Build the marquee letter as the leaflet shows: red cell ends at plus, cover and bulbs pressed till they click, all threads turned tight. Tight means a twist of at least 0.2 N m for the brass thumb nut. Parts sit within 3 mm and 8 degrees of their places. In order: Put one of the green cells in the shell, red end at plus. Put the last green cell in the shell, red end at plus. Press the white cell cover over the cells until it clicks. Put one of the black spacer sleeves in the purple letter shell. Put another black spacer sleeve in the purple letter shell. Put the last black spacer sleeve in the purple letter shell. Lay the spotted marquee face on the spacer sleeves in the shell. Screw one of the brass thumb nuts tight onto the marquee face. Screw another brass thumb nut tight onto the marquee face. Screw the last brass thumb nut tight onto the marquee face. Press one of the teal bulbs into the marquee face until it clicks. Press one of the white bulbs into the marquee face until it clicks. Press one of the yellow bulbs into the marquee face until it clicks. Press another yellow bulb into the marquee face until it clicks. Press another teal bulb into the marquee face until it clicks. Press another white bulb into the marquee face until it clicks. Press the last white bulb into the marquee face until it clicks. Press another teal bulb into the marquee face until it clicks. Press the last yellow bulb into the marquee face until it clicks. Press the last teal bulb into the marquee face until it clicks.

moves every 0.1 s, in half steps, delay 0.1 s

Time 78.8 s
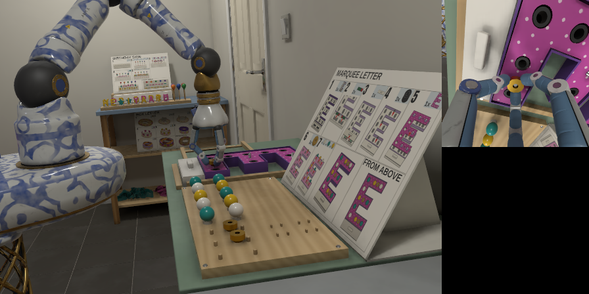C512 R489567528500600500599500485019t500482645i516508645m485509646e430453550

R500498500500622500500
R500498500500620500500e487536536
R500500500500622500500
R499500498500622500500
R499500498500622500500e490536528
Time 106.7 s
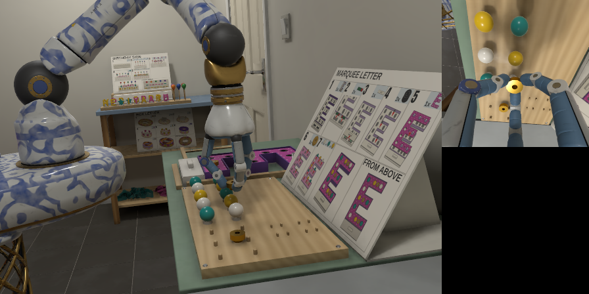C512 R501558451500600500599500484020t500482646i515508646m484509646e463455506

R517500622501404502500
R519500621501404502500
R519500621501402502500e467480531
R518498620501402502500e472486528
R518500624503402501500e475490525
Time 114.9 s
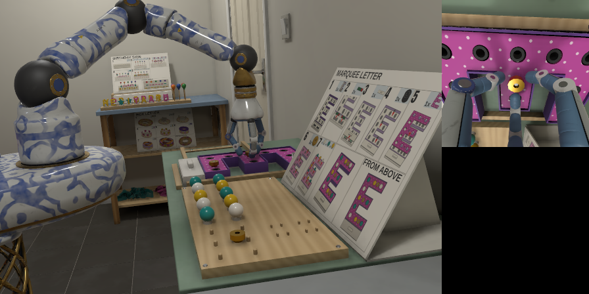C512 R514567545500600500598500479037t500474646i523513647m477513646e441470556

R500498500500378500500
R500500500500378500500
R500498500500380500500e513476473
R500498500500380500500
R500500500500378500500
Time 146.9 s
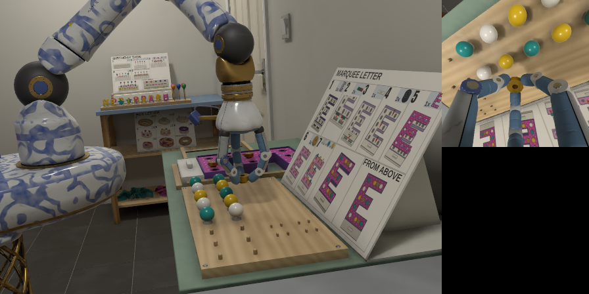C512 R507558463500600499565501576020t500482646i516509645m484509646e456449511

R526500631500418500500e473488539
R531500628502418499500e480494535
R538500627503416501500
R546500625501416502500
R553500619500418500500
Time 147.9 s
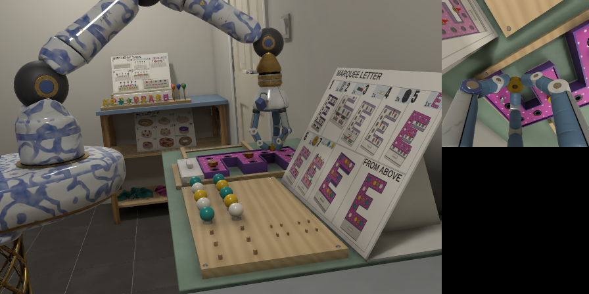C512 R530559525499600499432500574020t500482646i516509645m484509646e459458526

R555518548502460499500
R535512529504476498500t500509495m509493495
R516506510504490498500
hold
hold
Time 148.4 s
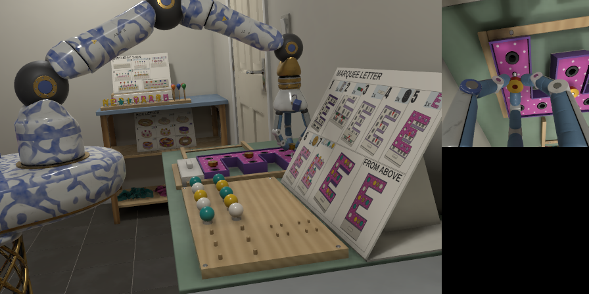C512 R542562537499600500412499547020t500482646i516509645m484509646e467471527

hold
R501504497499500498500t500513494i486491492m514490492
R500510496t500514493i485490491m515490491
R501514497
R501516497m515490491
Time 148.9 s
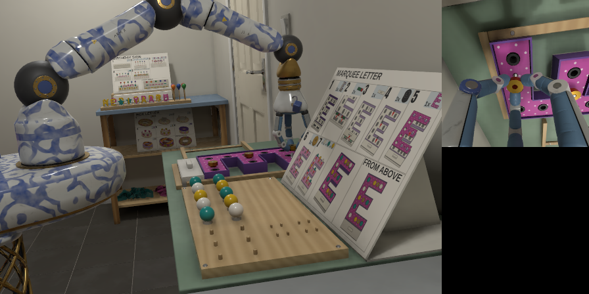C512 R542564536500600500412500547019t500482646i515509645m484509645e467471527

R500516500
R500514500500506500500
R502510499500530500500
R502502499499560498500
R499500498499590498500
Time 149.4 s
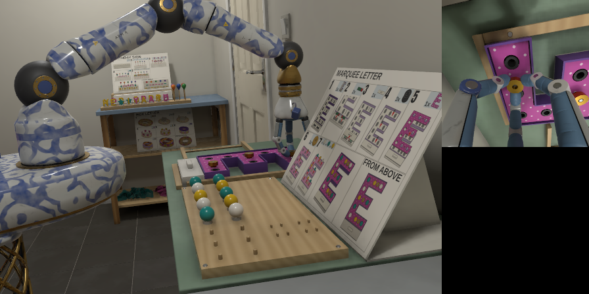C512 R542567536500600500416500555019t500483645i515509645m485509645e468473527

R499500498502612499500e493510526
R499500498502622499500
R500500500500622500500m514488491
R501500497501622502500
R501500497500622500500e496518522
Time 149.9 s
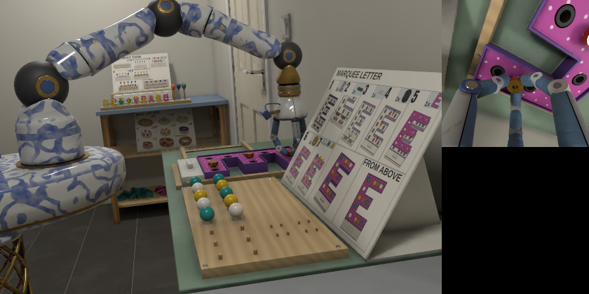C512 R542567536501600500498500600019t500483645i515508645m485509645e466475533

R501500497500622500500
R499500498502624499500
R499500498502622499500
R499500498500622500500e495520521
R501500497500622500500
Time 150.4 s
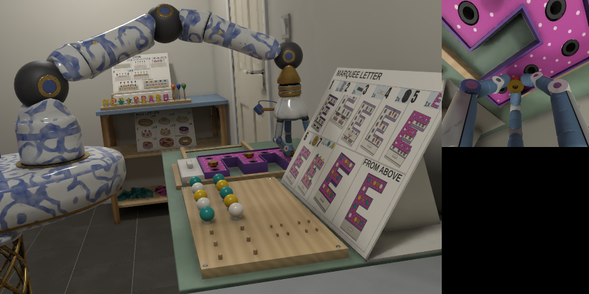C512 R542567536501600500589500546019t500483645i516508645m485509645e465479538

R501498497500624500500
R499500498502622499500m513487492
R499500498502622499500e496518518
R499498498500622500500
R499500498500618500500
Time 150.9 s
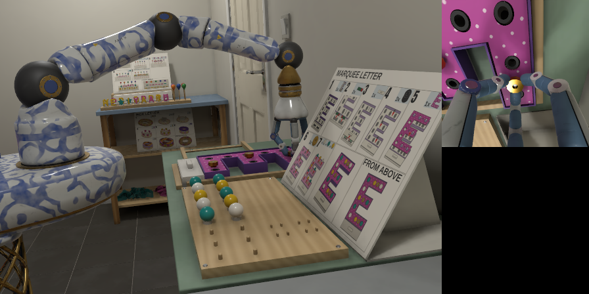C512 R543567536500600500581500441019t500482646i516508645m485509645e464483542

R499500498500588500500
R499498498500558500500
R499498498500544500500
R499500498499540498500
R500500500499542498500
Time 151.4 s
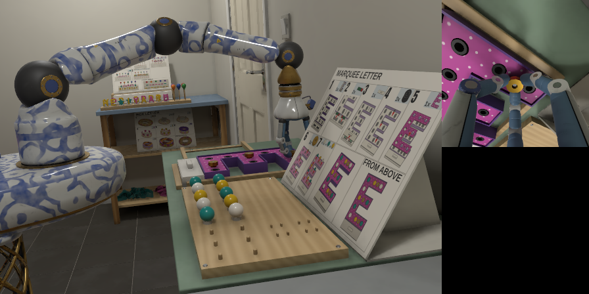C512 R542567536500600500520500402019t500482646i516508645m485508645e464486544

R500498500500546500500e499512507
R499500498500574500500
R499500498500602500500
R499498498502618499500
R499500498500622500500e498520510
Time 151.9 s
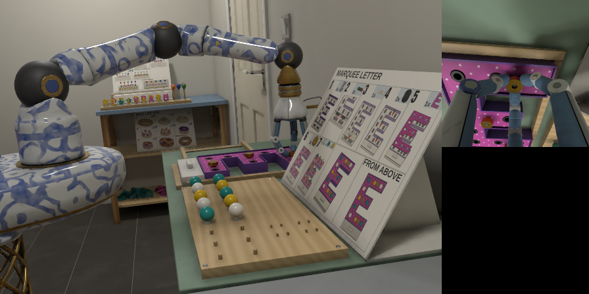C512 R542567536500600500461500408019t500482646i515508645m485508646e463488545

R499500498500622500500
R500498500500618500500i487491493m514489491
R501498497500604500500
R501500497500580500500e500514504
R501500497500544500500
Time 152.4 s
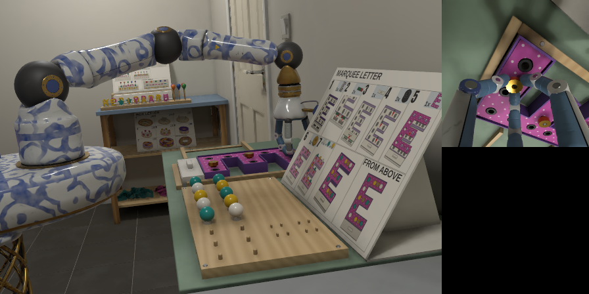C512 R542567536500600500401500489019t500482646i515508645m484508646e463491547

R501498497500518500500
hold
hold
R502498499t500512495i490492494m511491493
R503498501500496500500t500504498i497497498m504497498
R502498499500470500500t500499500i501500500m499500500
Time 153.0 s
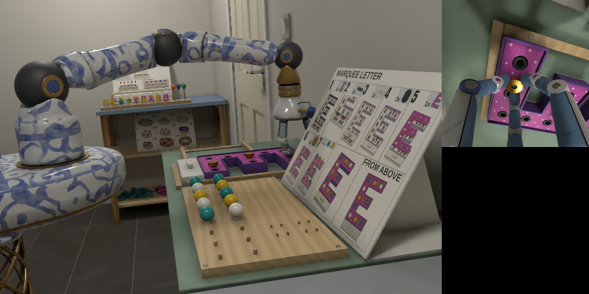C512 R542567536500600500400500509019t500482646i515508645m484508646e463493548

R502498499500438500500t500498500i501500500m499500500
R502498499499408498500t500498500i501500500m499501500
R500498500499388498500t500498500i502501500m499502500e499488498
R500498500498380501500t500495500i505503500m496504500
R500500500498378501500t500495500i506503500m495505499
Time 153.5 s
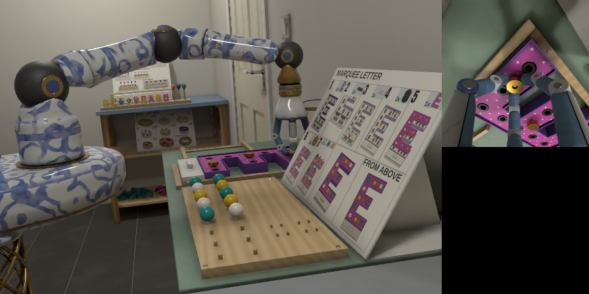C512 R543567536501600500414500450025t500479646i517509646m481509646e463490547

R500500500500378500500i505503500m496503500e501486493
R498498501500378500500t500498501i503502501
R500500500500378500500m500501501
R500498500500378500500e503486492
R500498500500378500500
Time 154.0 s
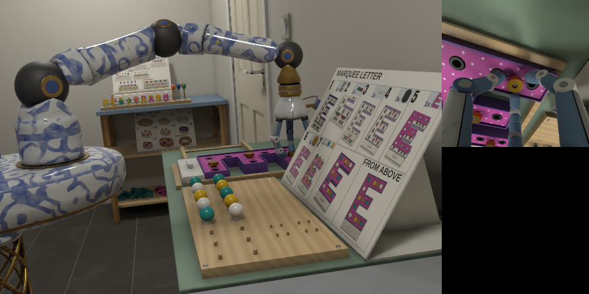C512 R543567536500600500506500400037t500474647i523513646m476513646e464486544

R499500503498380501500
R500500500498380501500
R500500500500378500500e504484486
R500498500500378500500
R500498500500378500500
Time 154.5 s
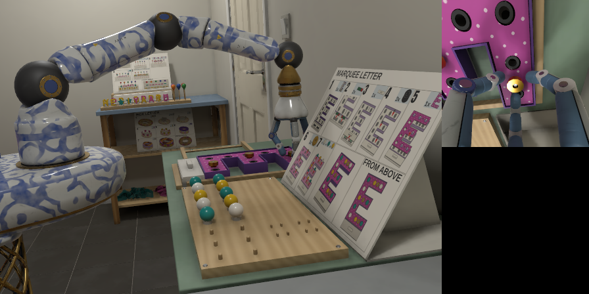C512 R543567536501600500592499461037t500473647i523513647m477514647e464482541

R500498500498378501500e504488486
R499500498498378501500
R500500500498376501500
R502498499500380500500e507488483
R500498500501378502500
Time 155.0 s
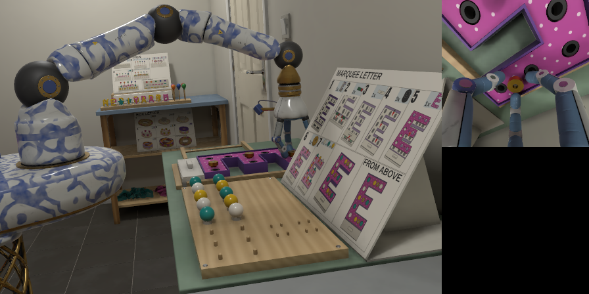C512 R543567536501600499575500566037t500473647i523513647m477514647e465478537

R498500501498378501500
R500498500500376500500
R500500500500376500500t500502500i498499500m502498500e506488481
R500498500500378500500t500505498i495497498m505497498
R500500500498382501500t500502500i498499500m502499500
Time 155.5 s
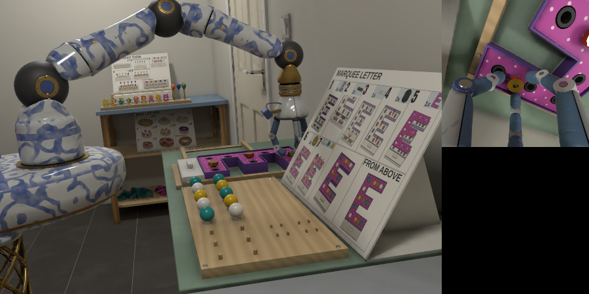C512 R543567536500600500474500597036t500474647i523513647m477514647e467475532

R500500500498398501500
R500498500500422500500i501501501
R498498501502454499500
hold
hold
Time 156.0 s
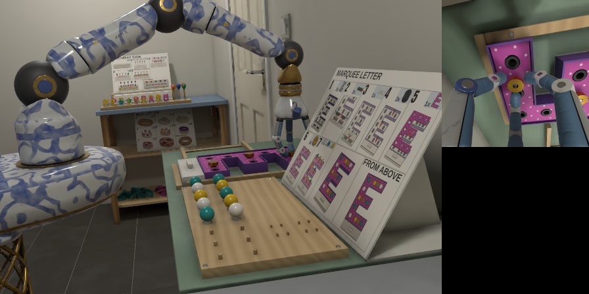C512 R543567536500600500412500548032t500476647i521512647m479513647e468472527

R500500500
Rt500504500i498498500m503498500
Rt500506500i496497500m505497500
R499502498498508501500i496497500
R499502498500532500500t500503499i497498499m503498499
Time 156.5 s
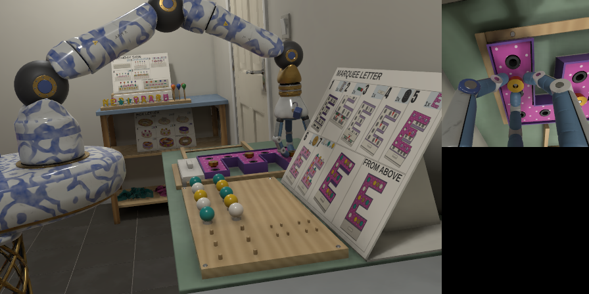C512 R543567536500600500412500548025t500480647i519510647m482511647e468472527

R500500500500560500500t500508496i491495495m509495495e496508518
R500498500500590500500t500511495i487493493m514492493
R500500500500612500500t500511495i486493493m514490492
R500498500500620500500t500513494i483493491m516488490
R500498500500620500500e492514524
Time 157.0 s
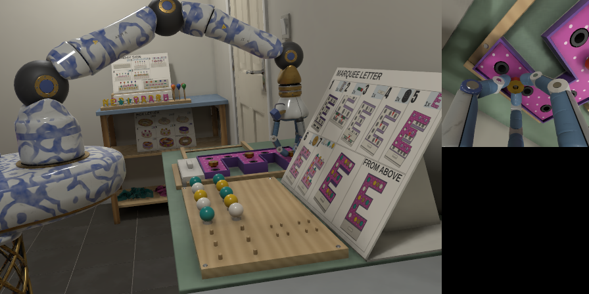C512 R542567536500600500466500594019t500483646i516507645m485511646e467474531

R500498500500622500500t500512494
R500498500499622498500t500511495i484494492m515488491
R502498499500624500500
R502498499502622499500e495518521
R501498497502622499500t500511495i485495493m514489492
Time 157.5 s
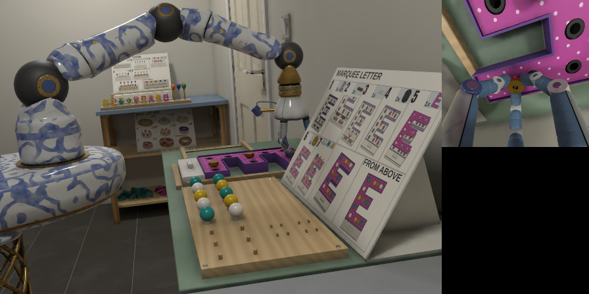C512 R543567536500600500569500572019t500483646i516507645m485510646e466478536

R499498498500622500500t500510495
R499498498500622500500i485496493
R499498498500622500500m513489492e496518518
R499498498500622500500
R500500496500622500500
